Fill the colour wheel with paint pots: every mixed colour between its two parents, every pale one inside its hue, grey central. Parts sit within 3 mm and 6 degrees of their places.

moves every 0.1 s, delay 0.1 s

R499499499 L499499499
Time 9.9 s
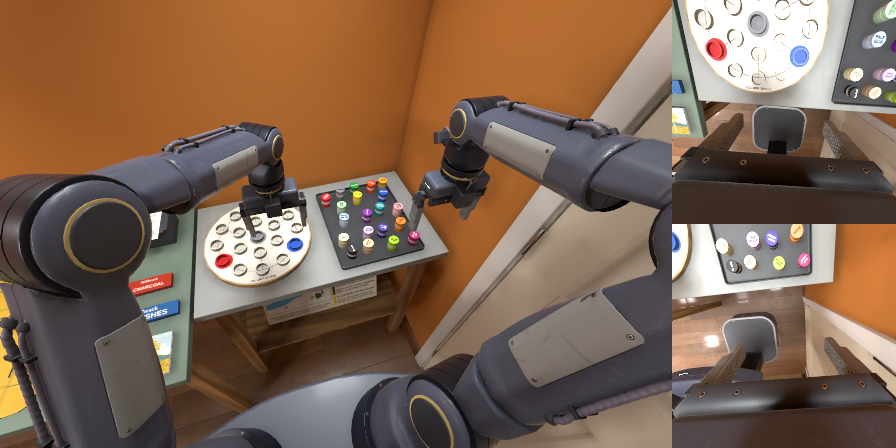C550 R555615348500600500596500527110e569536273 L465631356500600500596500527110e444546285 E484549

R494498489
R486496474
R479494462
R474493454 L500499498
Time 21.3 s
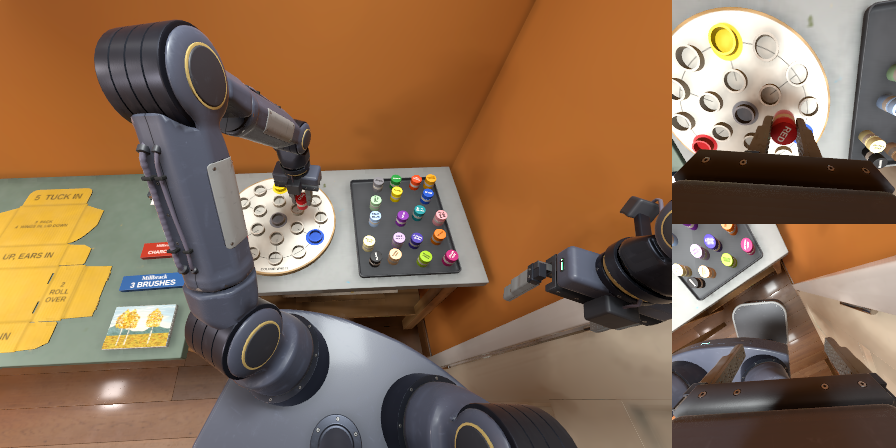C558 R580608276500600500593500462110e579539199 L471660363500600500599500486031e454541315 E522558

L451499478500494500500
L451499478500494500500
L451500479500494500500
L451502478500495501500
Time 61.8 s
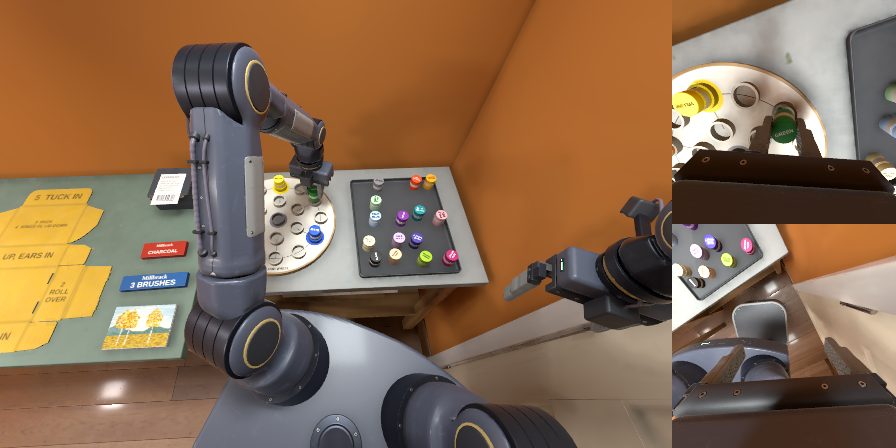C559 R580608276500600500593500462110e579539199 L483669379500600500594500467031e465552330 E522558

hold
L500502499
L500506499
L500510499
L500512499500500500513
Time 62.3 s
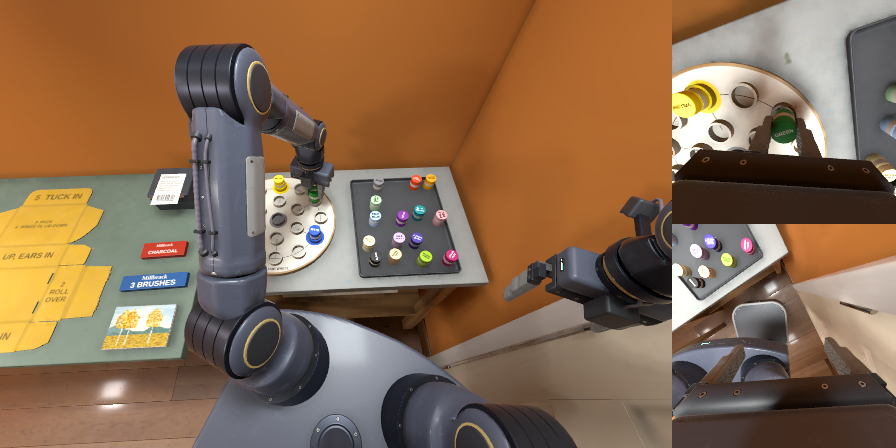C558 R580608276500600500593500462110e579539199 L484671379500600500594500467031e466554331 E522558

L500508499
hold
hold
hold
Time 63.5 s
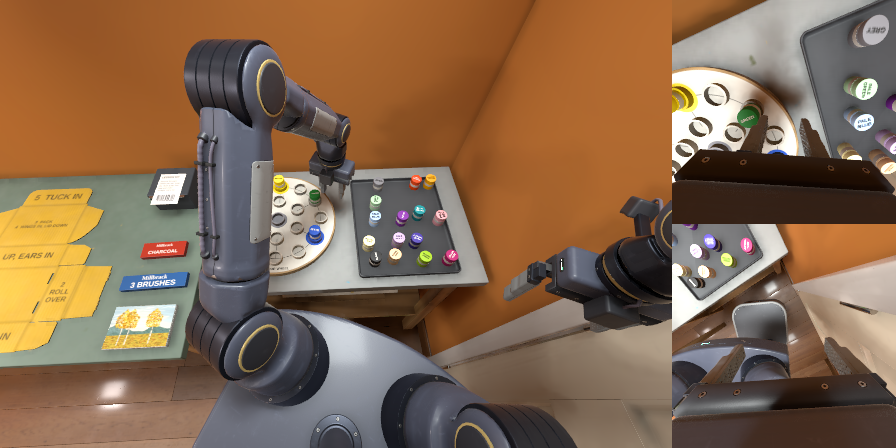C558 R580608276500600500593500462110e579539199 L503664374500600500592500460044e474550326 E522558

L550499486500507500500
L551499486500508500500
L549500486500508500500
L549501486500507500500
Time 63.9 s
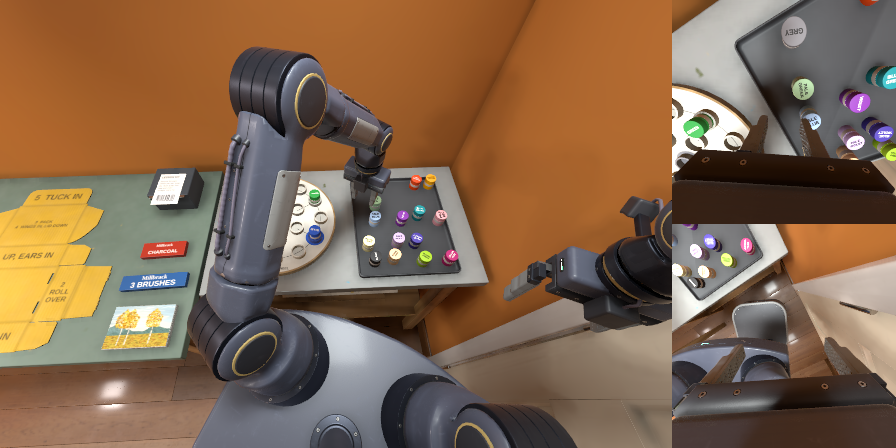C558 R580608276500600500593500462110e578539199 L525664368500600500586500450044e486553325 E522558

L549502486500506500500
L546504487500506499500
L537505489500505499500
L526508492
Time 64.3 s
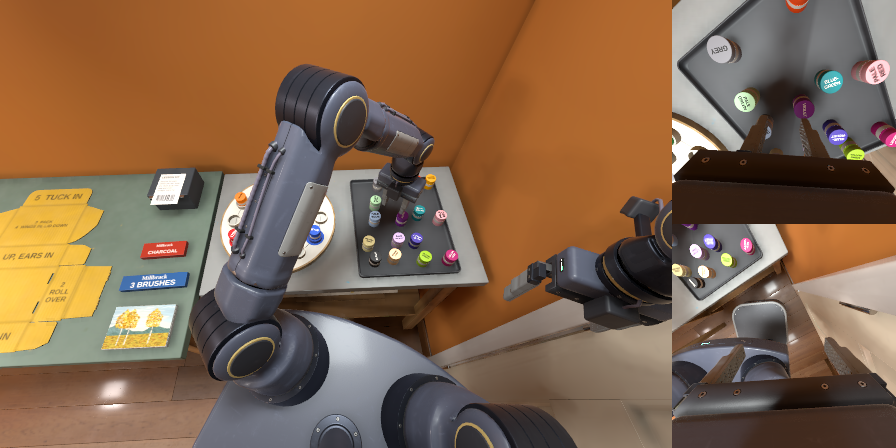C558 R580608276500600500593500462110e578539199 L544665363500600500582500442044e497558323 E522558

L516509495
L506506498
hold
hold
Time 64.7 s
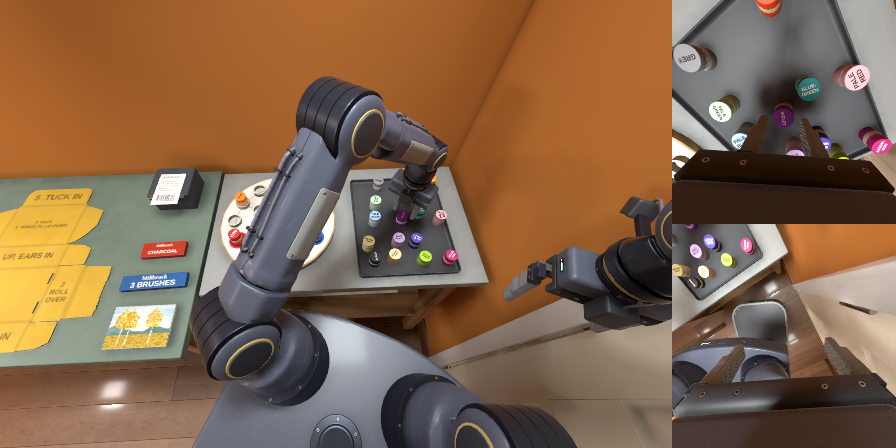C558 R580608276500600500593500462110e578539199 L549668362500600500581500442044e501560324 E522558

L499499500
L499500500
L499506500
L499512499
L499518499
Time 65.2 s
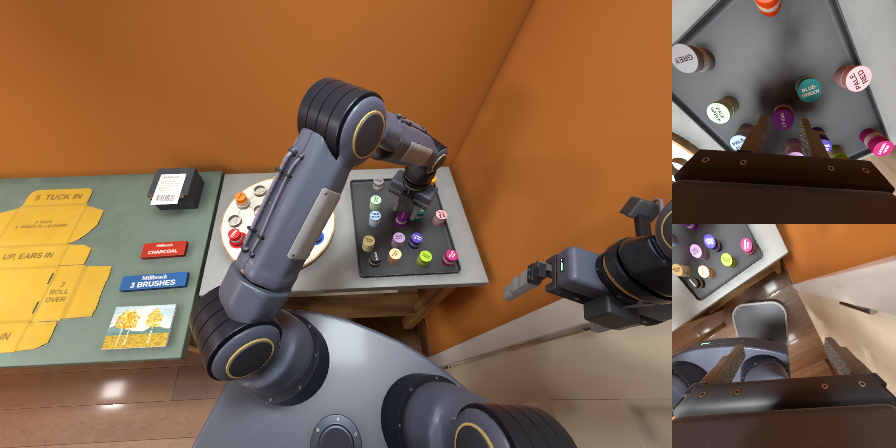C558 R580608276500600500593500462110e578539199 L549671362500600500581500442044e502562324 E522558

L499520500500501500479
L499515500
L499507499
L499502499
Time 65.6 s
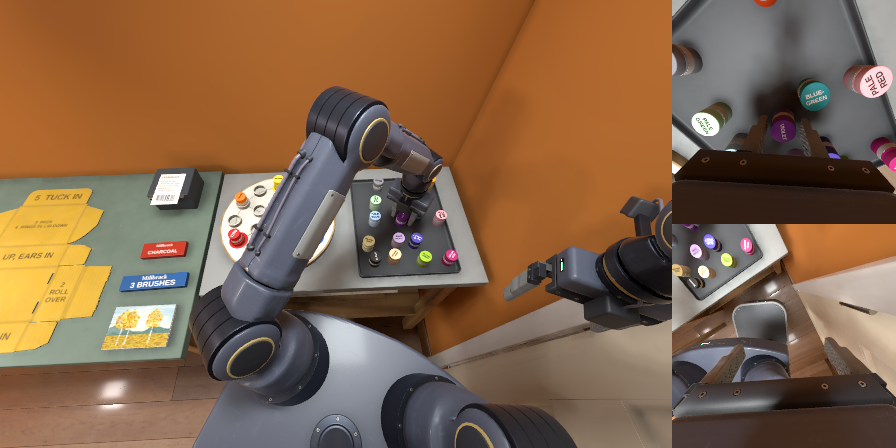C559 R580608276500600500593500462110e578539199 L549677362500600500581500441044e504565326 E522558

hold
hold
L499499499500500500460
hold
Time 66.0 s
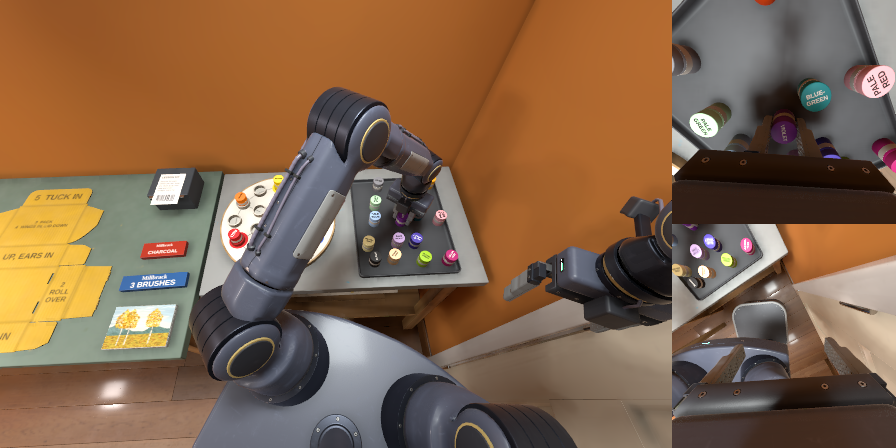C558 R580608276500600500593500462110e578539199 L549678362500600500581500441031e504565326 E522558

hold
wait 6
L498487500
L497473499
L492463496500499500500
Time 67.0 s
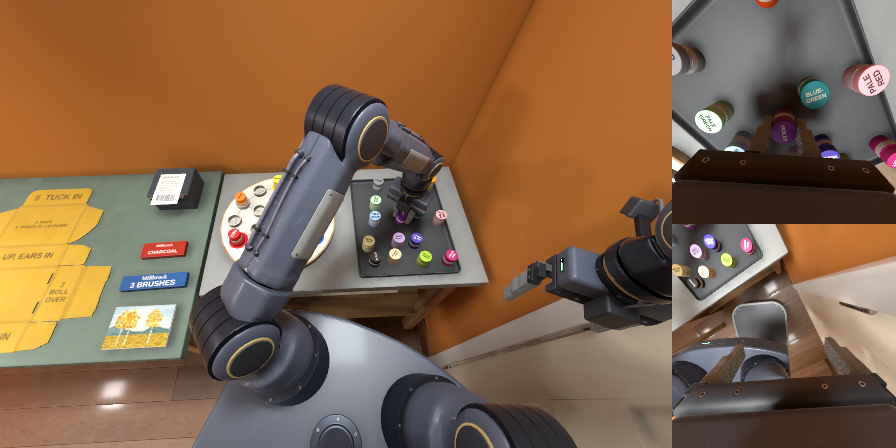C559 R580608276500600500593500462110e578539199 L548672362500600500581500441031e502562325 E522558

L483460493500498500500
L467469489500498500500
L454483484500497500500
L449493482500497500500
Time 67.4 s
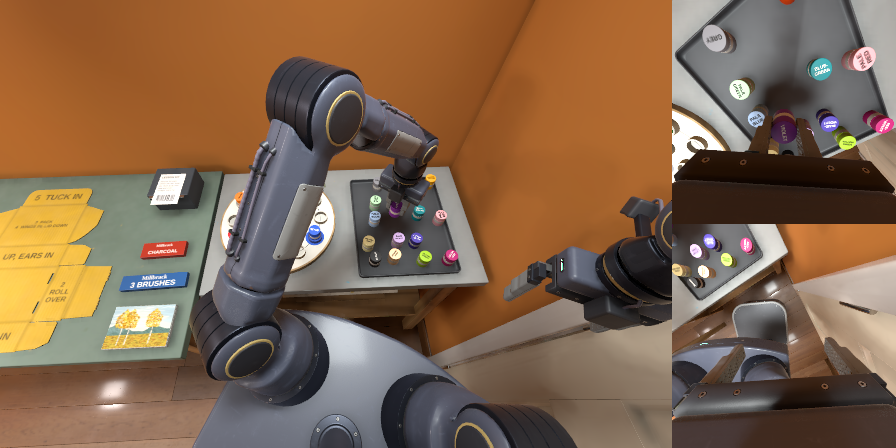C558 R580608276500600500593500462110e578539199 L535659357500600501583500444031e490549319 E522558

L448498482500497500500
L447500481499496501500
L447499481499496501500
L447499481500496500500
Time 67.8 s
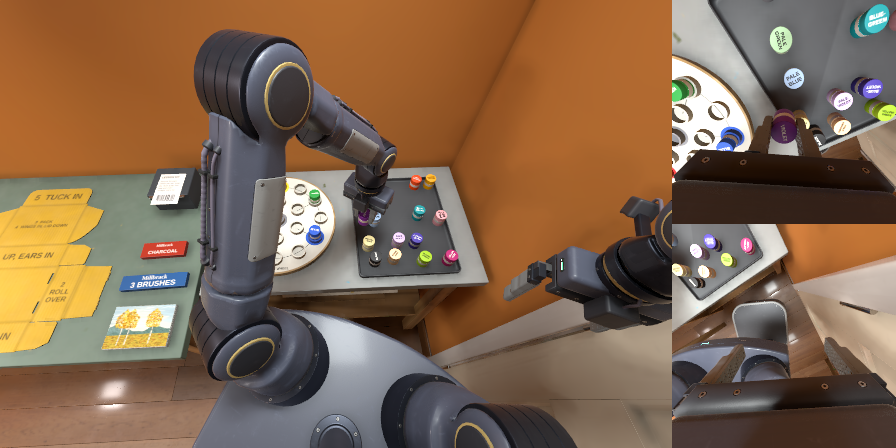C558 R580608276500600500593500462110e578539199 L513659349500600500586500449031e475541313 E522558

L447500482500496500500
L447500481500496500500
L447499481500496501500
L448499481500496501500
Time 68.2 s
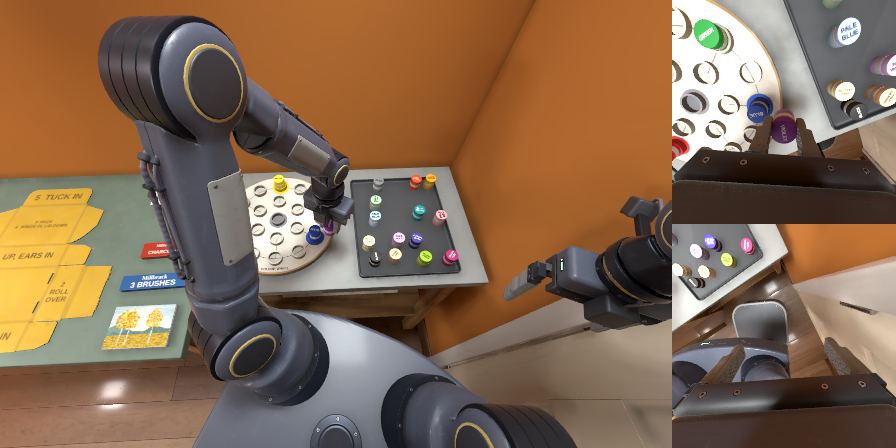C558 R580608277500600500593500462110e579539199 L490659341500600500589500454031e461536307 E522558

L449500482500497500500
L447501481500497500500
L450504482500497501500
L456512484500497501500
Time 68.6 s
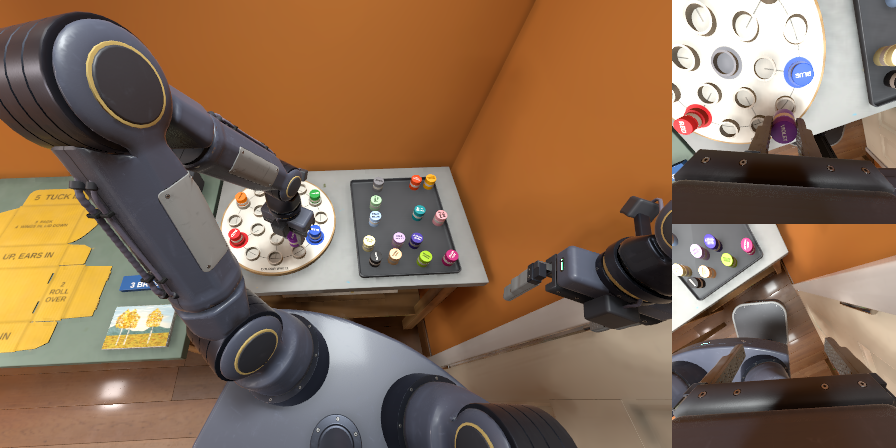C558 R580608277500600500593500462110e579539199 L468660334501600501591500458031e448534299 E522558

L465519487
L479520492
L492518497
L499511499
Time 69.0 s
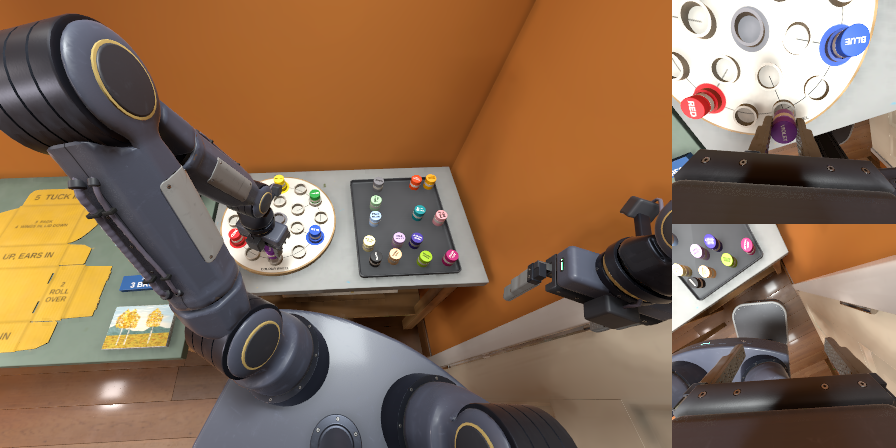C558 R580608277500600500593500462110e579539199 L458668330500600500591500460031e448536305 E522558

L500503500500499500500
hold
hold
hold
hold
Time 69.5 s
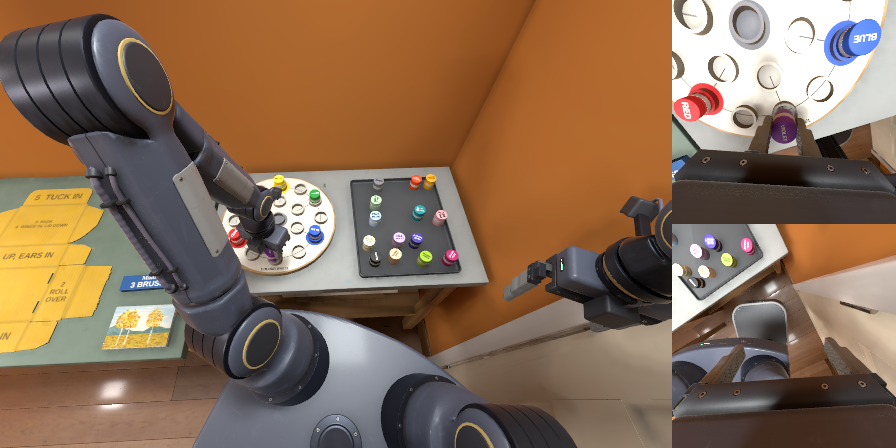C558 R580608277500600500593500462110e579539199 L458669330500600500592500460031e448537306 E522558

L501499500
hold
hold
L500500499
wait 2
L500502499
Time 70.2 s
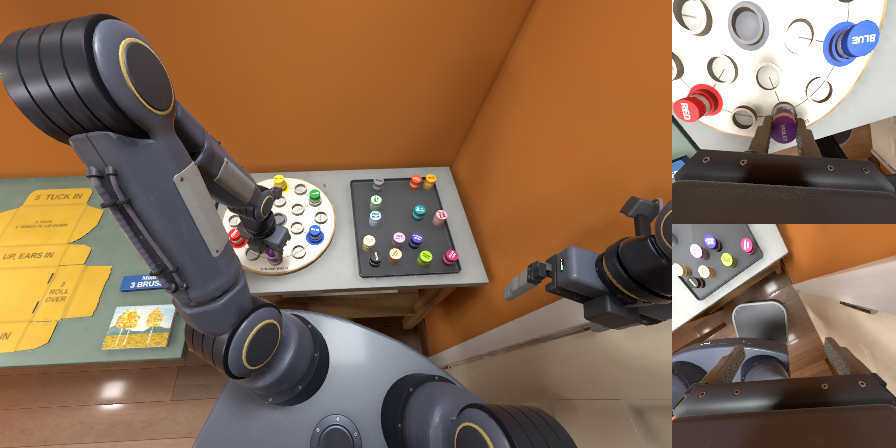C558 R580608277500600500593500462110e579539199 L458669330500600500592500460031e448537306 E522558

L500506499
L500511499
L500513500500500500513
L500508500
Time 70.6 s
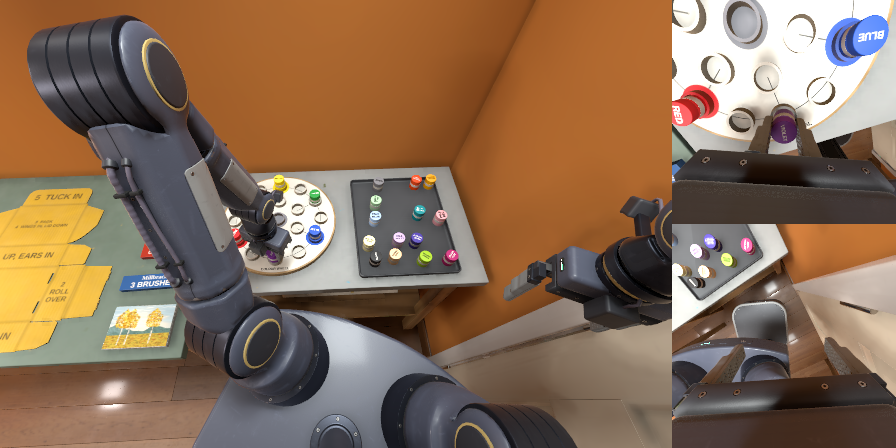C558 R580608277500600500593500462110e579539199 L458674330500600500592500460031e451539312 E522558

hold
hold
hold
hold
L500485499
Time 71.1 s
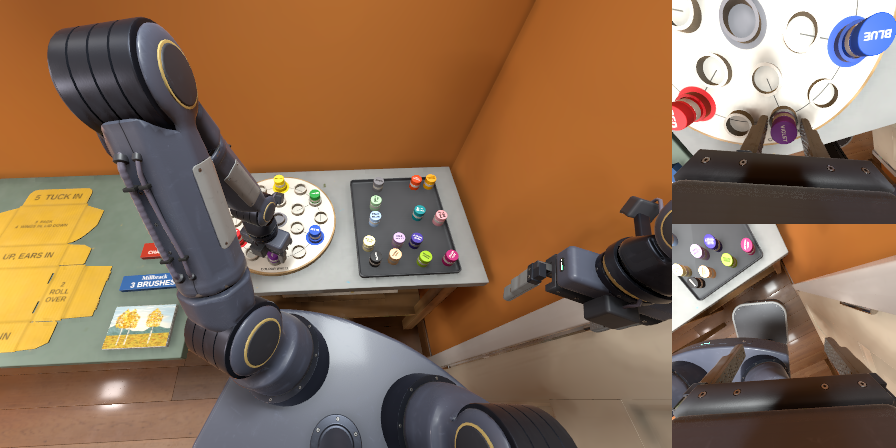C558 R580608277500600500593500462110e579539199 L458674330500600500592500460044e451540312 E522558

L502472501
L516472509501502499500
L531481519501504499500
L540491525501504499500
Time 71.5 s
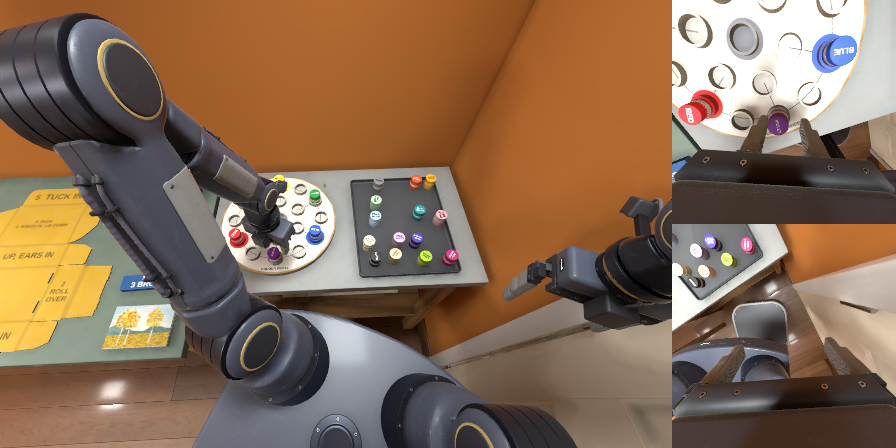C558 R580608277500600500593500462110e579539199 L465664335501600501591500458044e449535303 E522558

L543497527501504499500e527504517
L544499527502505499500
L544499527502506498500
L544500527502506497500
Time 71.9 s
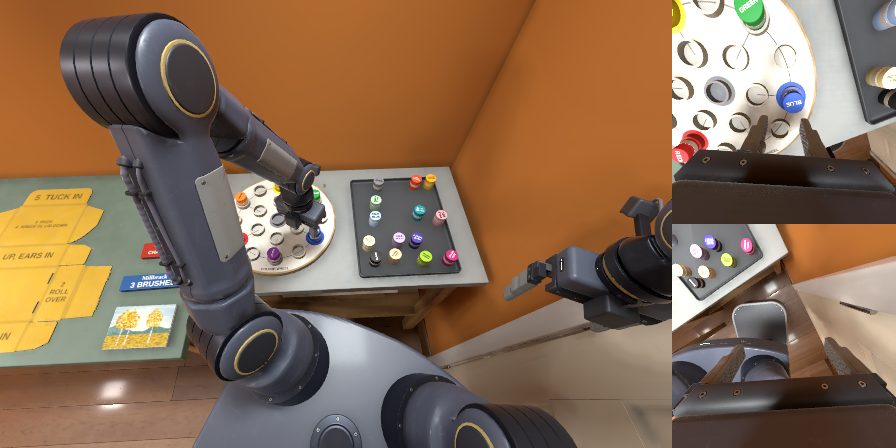C558 R580608277500600500593500462110e579539199 L484663347502600503587500451044e460538310 E522558

L543500527503506498500
L543499527503507498500
L545499527503507498500
L544499528503507498500
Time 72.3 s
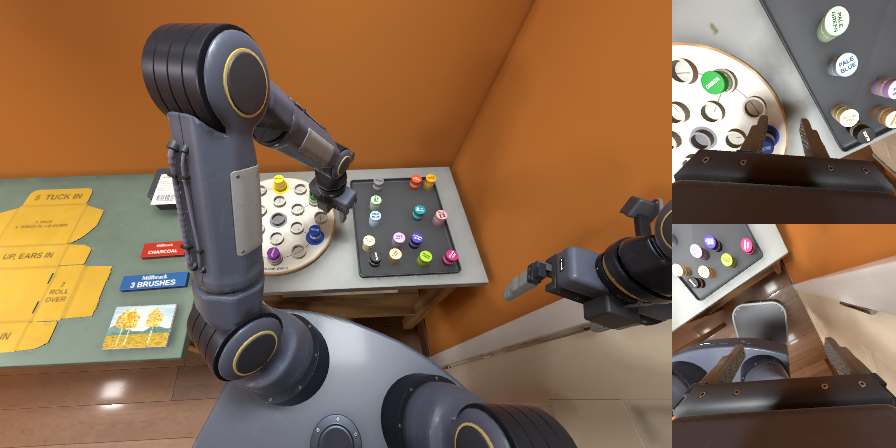C558 R580608277500600500593500462110e579539199 L504663359505600506582499443044e471543317 E522558

L545499528503507497500
L544499527503507497500
L542499527503507498500
L544499528503507498500
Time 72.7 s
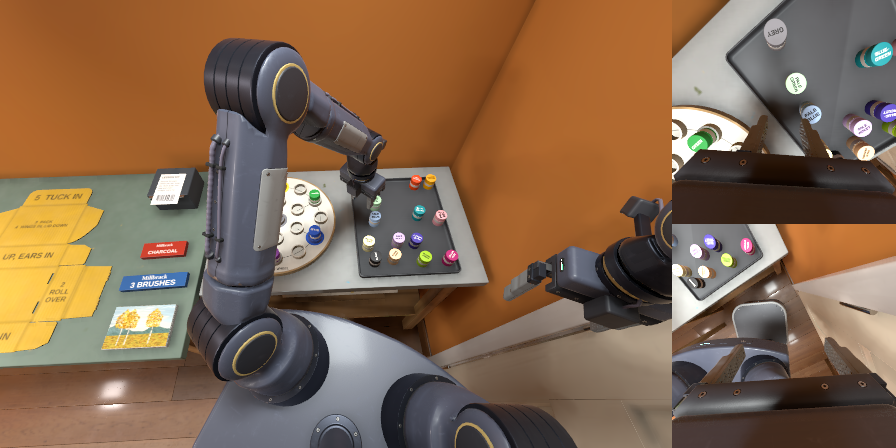C558 R580608276500600500593500462110e579539199 L523663371509599509575499434044e480550324 E522558

L544500527502506498500
L544500527502506498500
L544499527503506498500
L543500527503506498500
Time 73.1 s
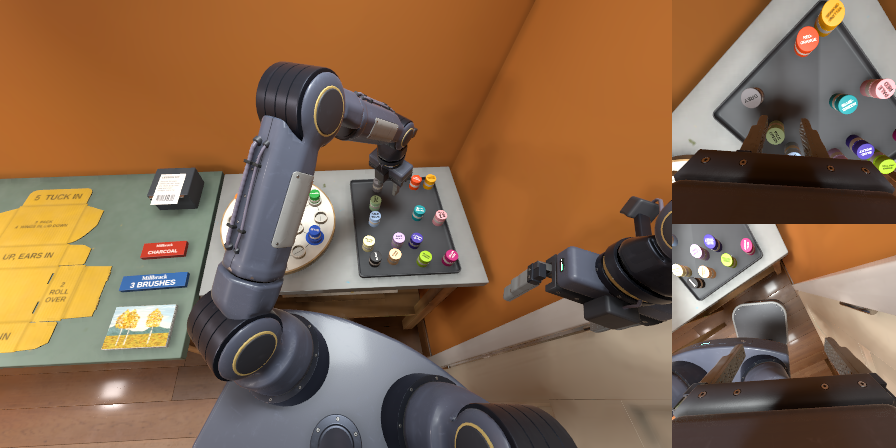C559 R580608276500600500593500462110e578539199 L543663383513599511569500427044e491561330 E522558

L543501527502505498500
L538503524502504498500
L533505521502503498500
L523508515502502499500
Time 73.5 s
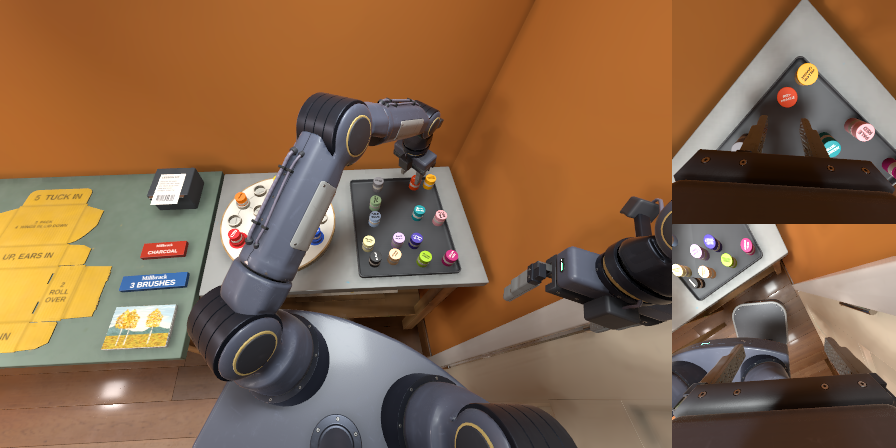C559 R580608276500600500593500462110e578539199 L560665394515598512563500423044e501576335 E522558

L514509509501501499500
L506505504
hold
hold
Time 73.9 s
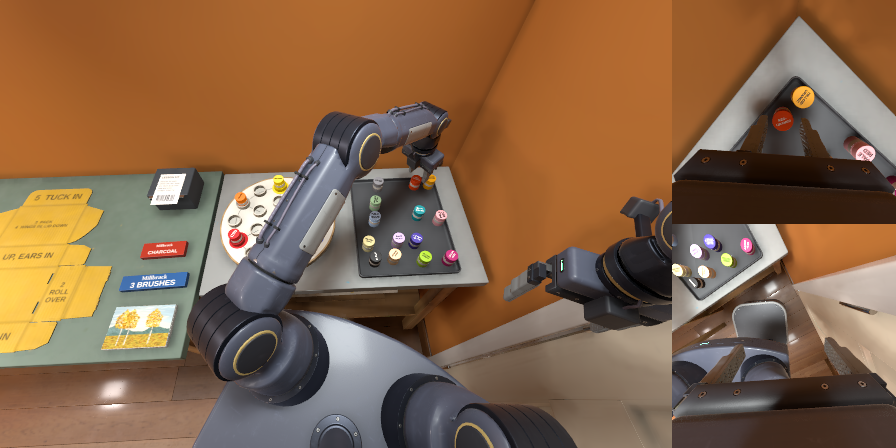C559 R580608276500600500593500462110e578539199 L564668397516598513563500422044e504582336 E522558

hold
hold
hold
L499498499
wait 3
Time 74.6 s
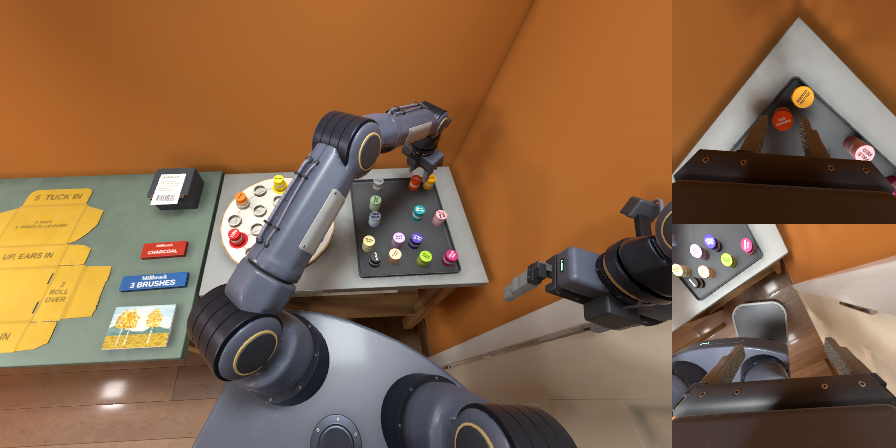C559 R580608276500600500593500462110e578539199 L564667396516598513563500422044e504581336 E522558

L499506500
L499513501
L499518500
L499520499500500500479
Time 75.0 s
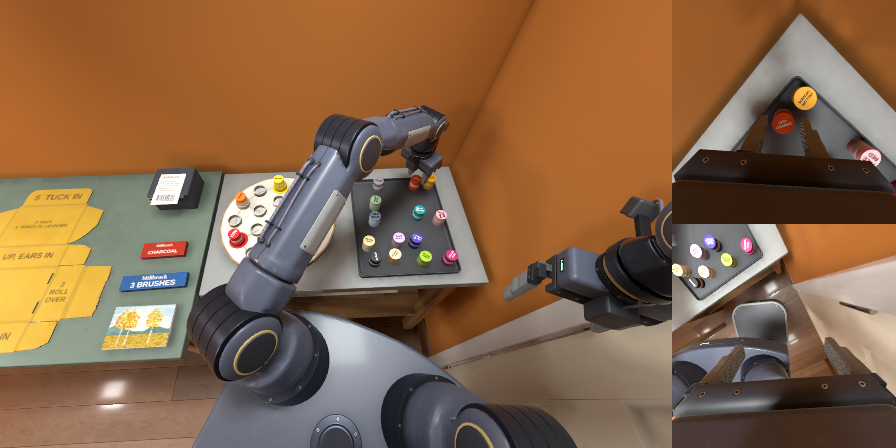C559 R580608276500600500593500462110e578539199 L564673397516598513563500422044e504584337 E522558

L498515499
L498507500
L499502499
hold
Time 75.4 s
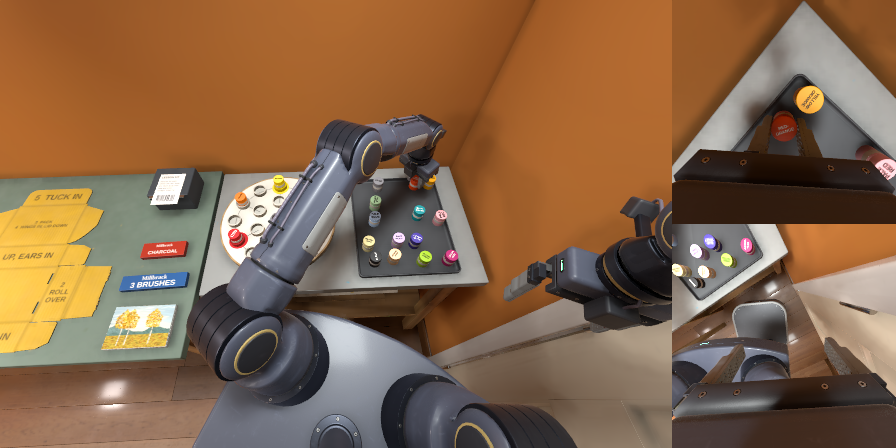C559 R580608276500600500593500462110e578539199 L564677397516598513563500422031e505587338 E522558

L499501499500500500490
L499501499500500500490
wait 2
L499488499
L498474499
L492461497
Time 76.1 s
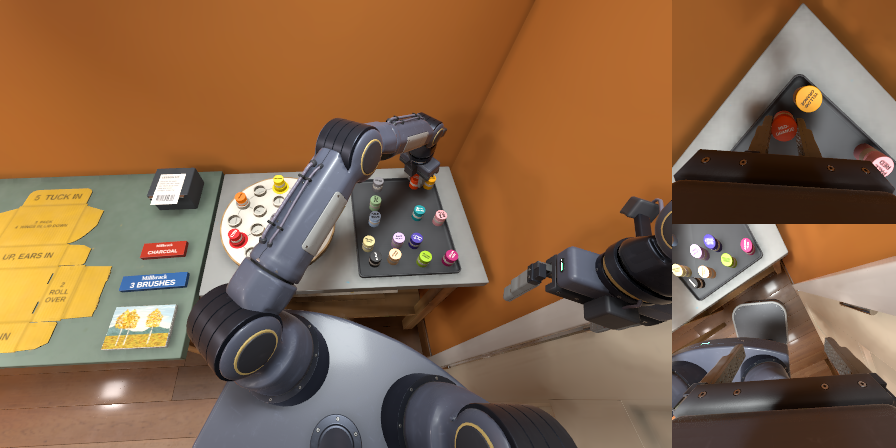C559 R580608276500600500593500462110e578539199 L564672397516598513563500422031e504583337 E522558

L483459495500499500500
L467467491500498500500
L454482488500497500500
L447492487500496500500
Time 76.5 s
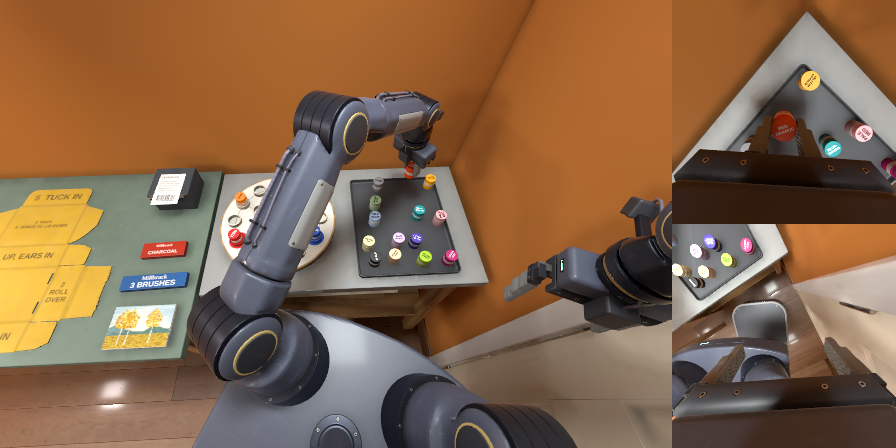C559 R580608276500600500593500462110e578539199 L551659394516598514565500424031e494567333 E522558

L446497486499496500500
L446499486499496500500
L447500485500496501500
L447500485500495501500
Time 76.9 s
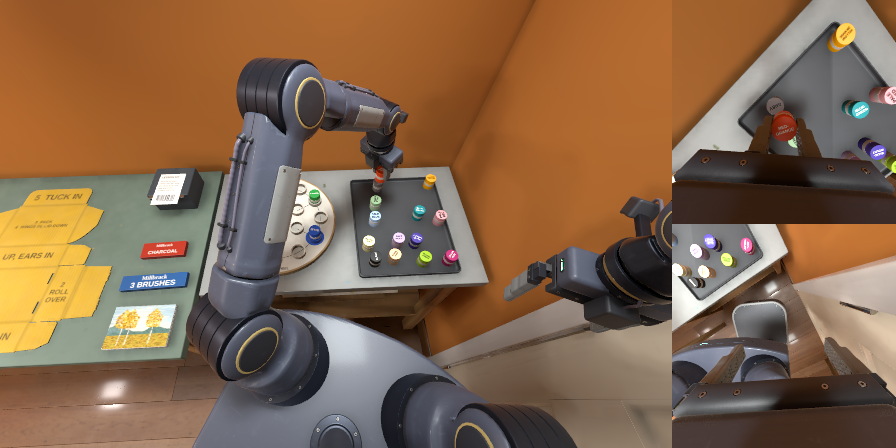C559 R580608276500600500593500462110e578539199 L528658387515598515570500428031e479555329 E522558

L447499486500495500500
L446499486500495500500
L446499486499495500500
L447499486499495500500
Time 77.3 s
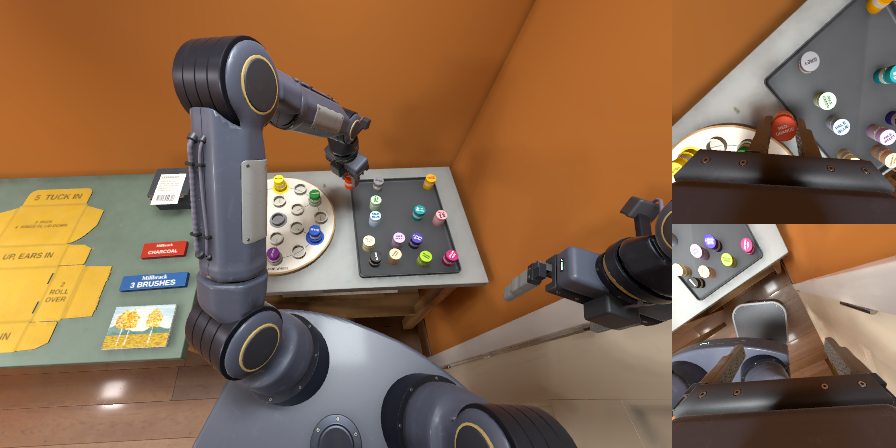C558 R580608276500600500593500462110e579539199 L504658382514598516575500434031e465547324 E522558

L447499486500495500500
L446500485500495501500
L447500486500496501500
L448499486500496500500
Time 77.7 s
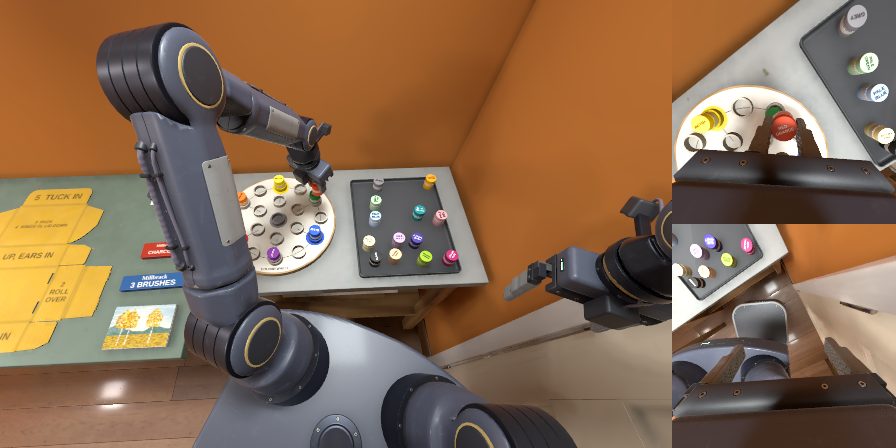C558 R580608276500600500593500462110e579539199 L481658376512598517580500439031e452543318 E522558

L447499486500495500500
L446499485500495500500
L447500485500495500500
L447500486500496500500
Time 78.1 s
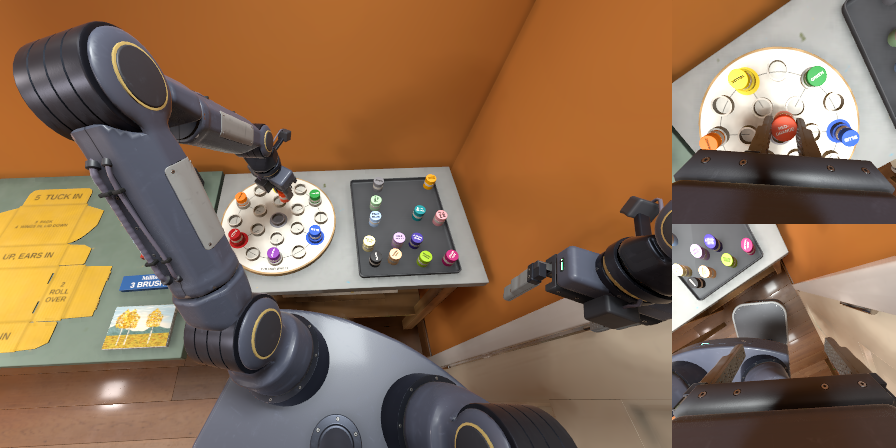C558 R580608277500600500593500462110e579539199 L458658370512598518584500445031e441541310 E522558

L447499486500496501500
L447501485499496501500
L449504486499497500500
L455511488500497500500
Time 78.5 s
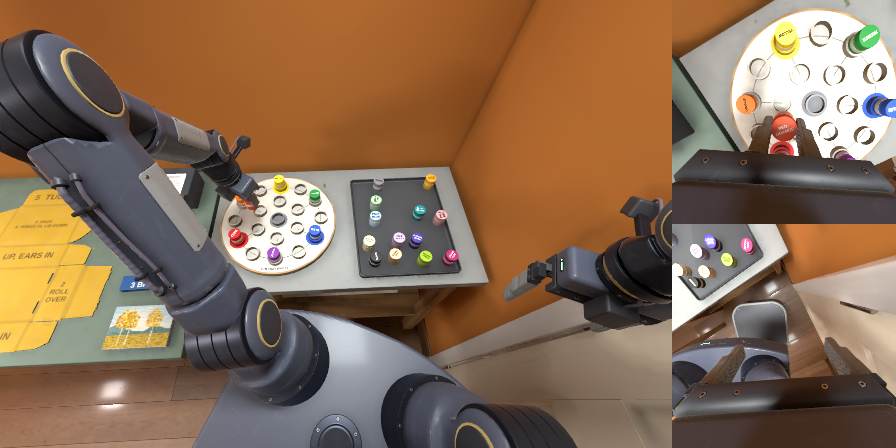C558 R580608277500600500593500462110e579539199 L435659364511598518587500450031e433541305 E522558

L465518491
L479521494
L493518497500499500500
L499511498
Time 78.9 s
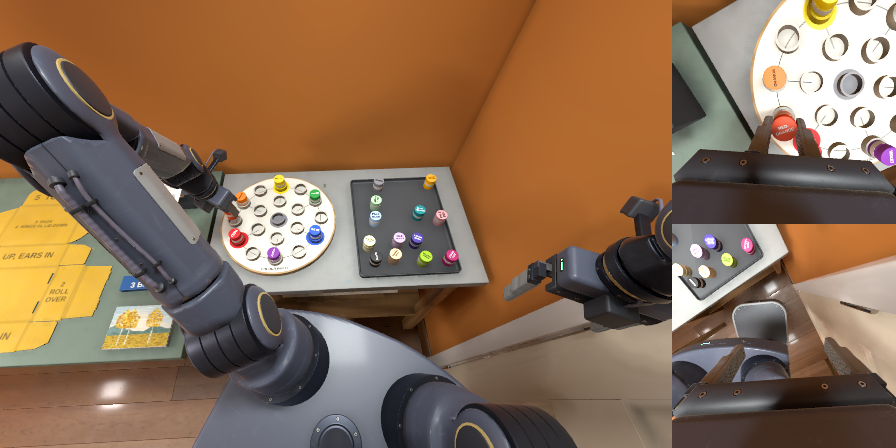C558 R580608277500600500593500462110e579539199 L425668361510598518588500452031e428545308 E522558

hold
hold
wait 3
L501499500
hold
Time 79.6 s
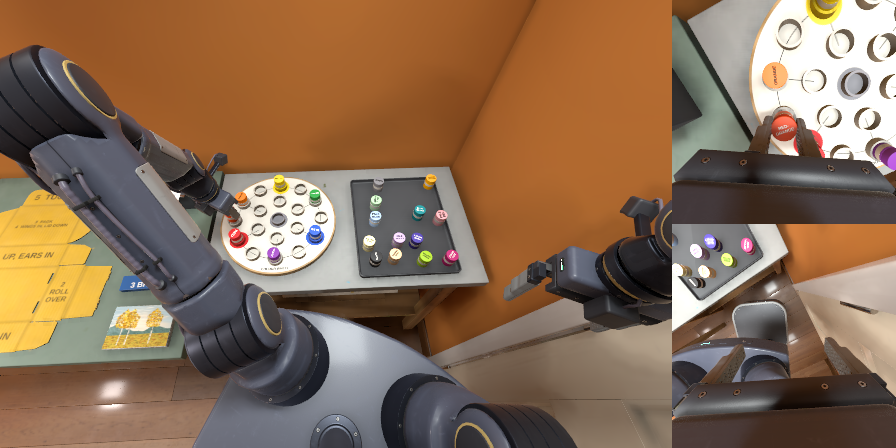C558 R580608277500600500593500462110e579539199 L425668361510598518588500452031e428545309 E522558

hold
hold
L500503499
L500506499
L500510499
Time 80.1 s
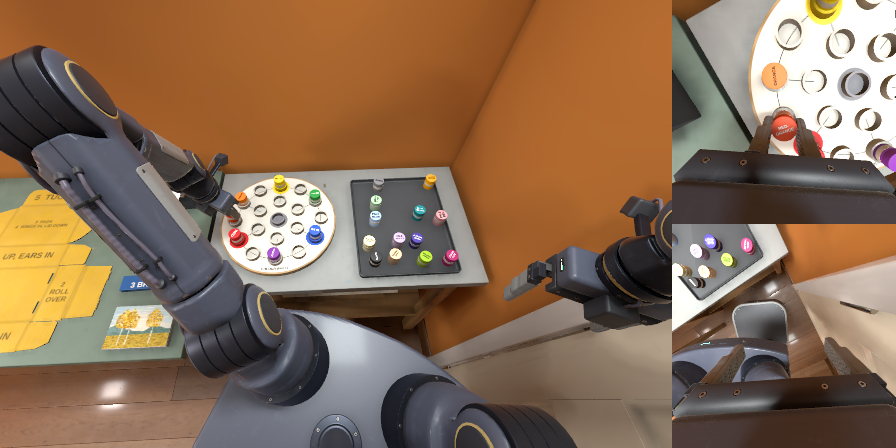C558 R580608277500600500593500462110e579539199 L425670361510598518588500452031e428546310 E522558

L500512499500500500513
L501508499
hold
hold
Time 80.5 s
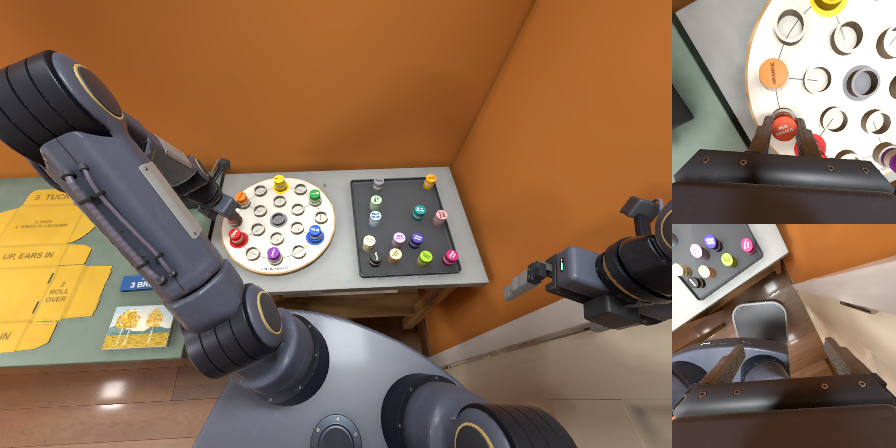C558 R580608277500600500593500462110e579539199 L425673361510598518588500452033e427548313 E522558

hold
hold
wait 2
L500484499
L504471500
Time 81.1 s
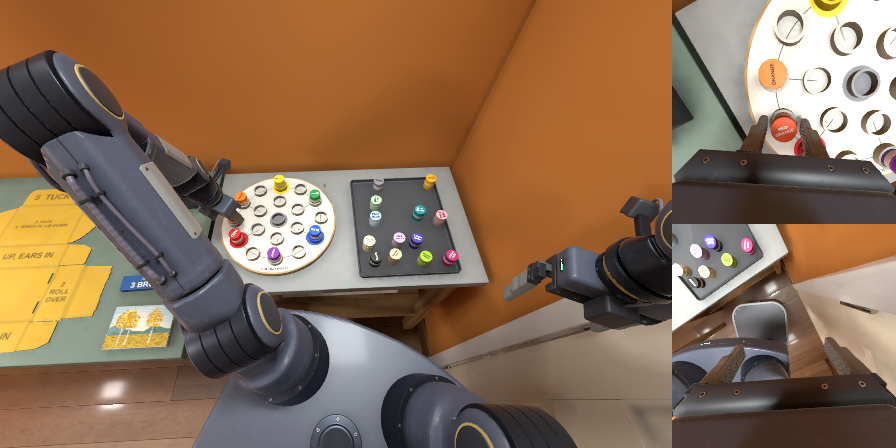C558 R580608277500600500593500462110e579539199 L425673361510598518588499452044e427547311 E522558

L521473504501501500500
L540484509
L550492512501501500500
L552497512
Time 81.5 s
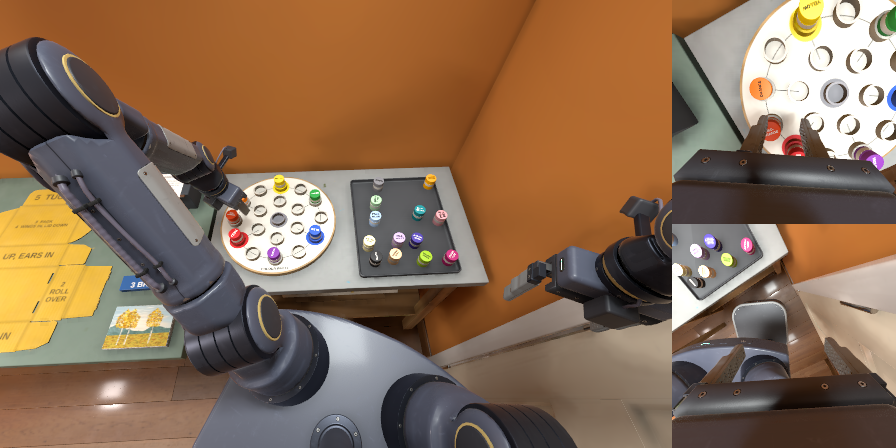C558 R580608277500600500593500462110e579539199 L437663364510598519587500451044e434542308 E522558

L553499512501501499500
L553499512501502499500
L554500512501502499500
L554500512501502499500
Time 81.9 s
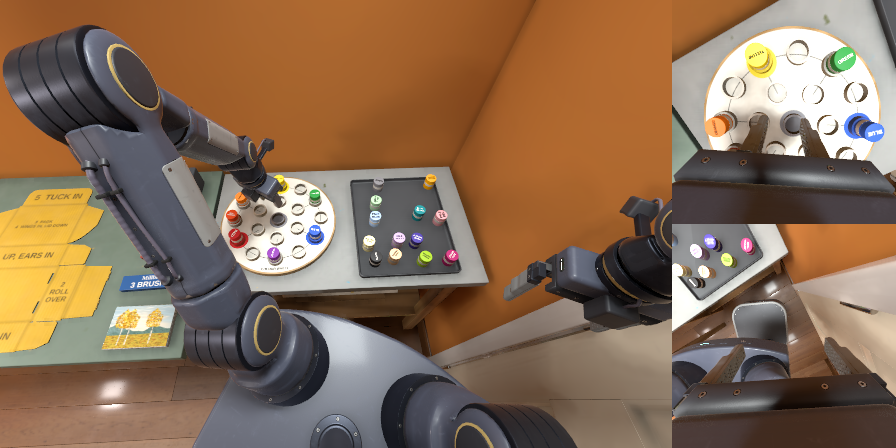C558 R580608277500600500593500462110e579539199 L460663370512597520586500449044e445542314 E522558

L553499512501502499500
L553499512501502499500
L552499512501502499500
L552499512501502499500
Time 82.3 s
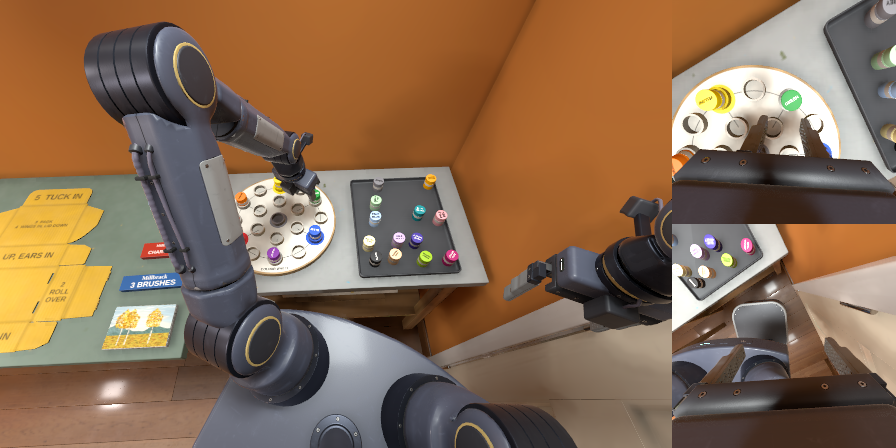C558 R580608277500600500593500462110e579539199 L483663375513597520585500447044e458544320 E522558

L553499513502502499500
L552499512502502499500
L552499511501502499500
L551499512501502499500
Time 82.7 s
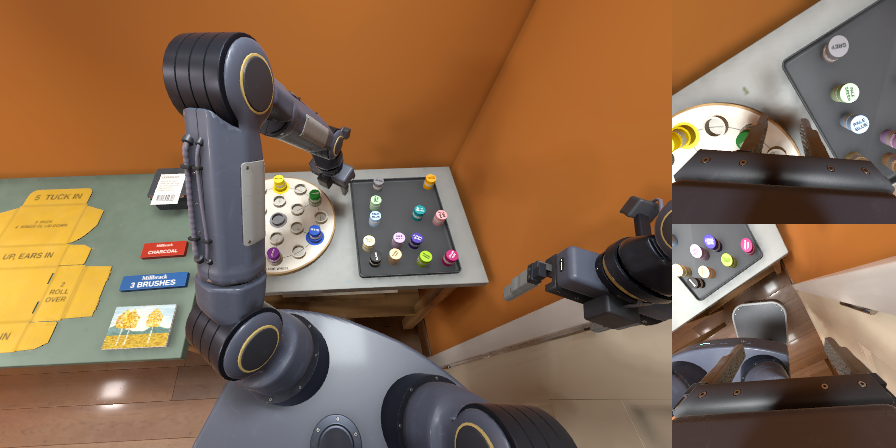C558 R580608276500600500593500462110e578539199 L506663381514597522583500444044e473548324 E522558

L553499513501502499500
L551499512502502499500e535515504
L553499512502502499500
L553499512501502499500
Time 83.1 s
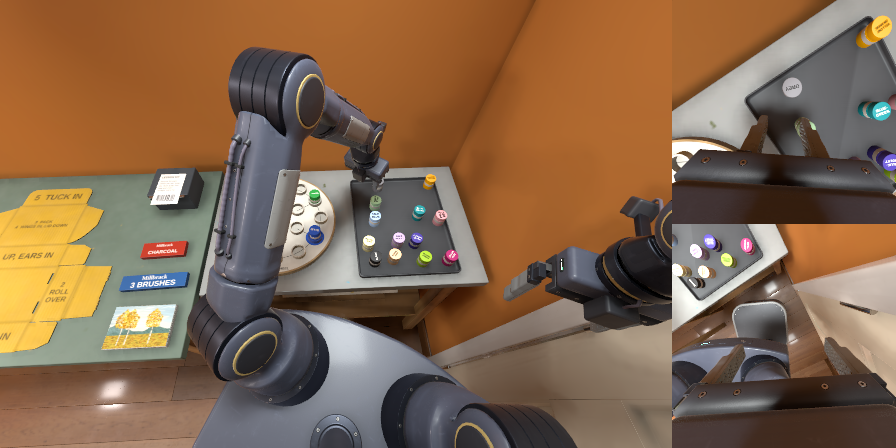C559 R580608276500600500593500462110e578539199 L530663387516596523581500442044e488555326 E522558

L552499512501502499500
L551499512501502499500
L551500512
L550501512501501499500
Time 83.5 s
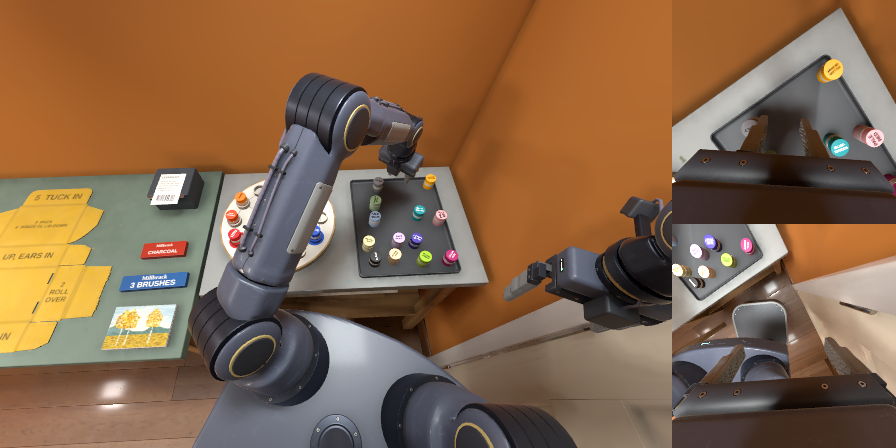C559 R580608276500600500593500462110e578539199 L553663392517596523580500440044e502566328 E522558

L547503511502501499500
L541505510502501499500
L529508507501501499500
L516508505
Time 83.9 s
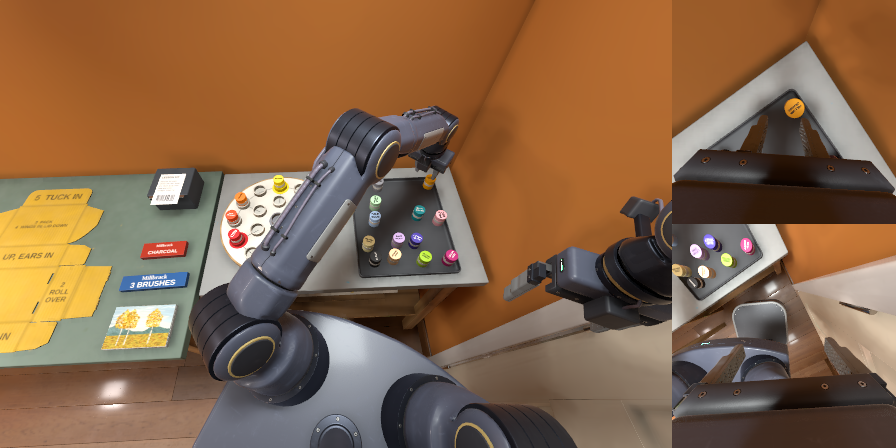C559 R580608276500600500593500462110e578539199 L573665397518595524579501438044e512581330 E522558

L507505502
hold
hold
hold
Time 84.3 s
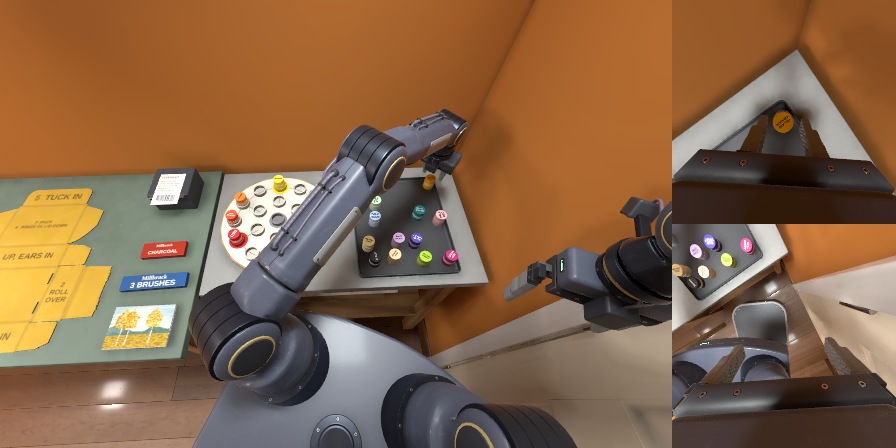C559 R580608276500600500593500462110e578539199 L576667398519595524579500438044e513584330 E522558

hold
hold
L498499500
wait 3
L499505500
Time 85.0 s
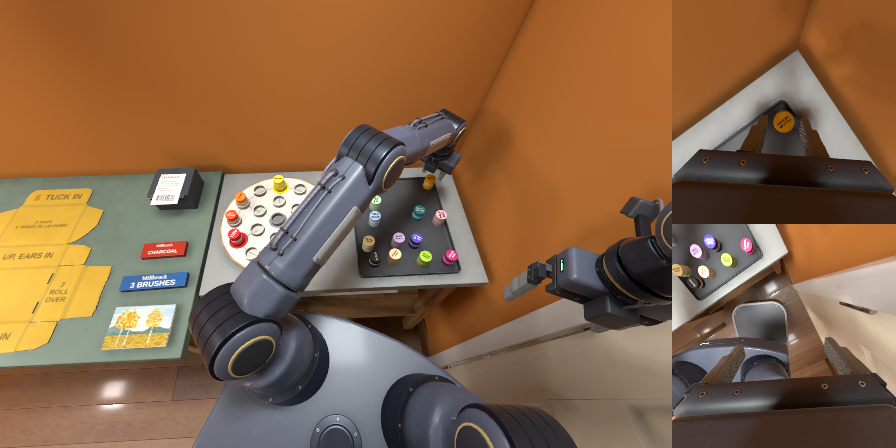C559 R580608276500600500593500462110e578539199 L575667398519595524579500438044e513584330 E522558

L498512500
L498518500
L499520499500500500479
L499515499
